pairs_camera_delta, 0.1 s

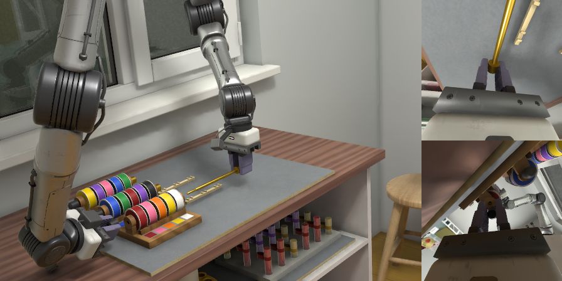R -215 184 1329, 56 -2 83, -67 -61 43, 18. L 78 68 1600, 9 95 31, -72 -15 68, 18. Camera 628, -10 -95 -31

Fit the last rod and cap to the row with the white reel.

R: position x=+2 y=+8 z=+4 rotation rx=-0.4 ry=+0.1 rz=+0.2 grip=-8 | L: position x=-3 y=+3 z=-4 rotation rx=+0.1 ry=+0.3 rz=+0.0 grip=-9
